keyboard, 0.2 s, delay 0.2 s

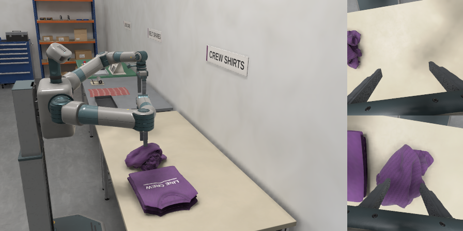R -169 794 1794, 0 100 0, -31 0 95, 80. L -214 601 2187, 0 100 0, -32 0 95, 128. Base. Camera 1750, 0 33 94, 100 -1 0

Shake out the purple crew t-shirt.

R> a2 f24 s1 x8
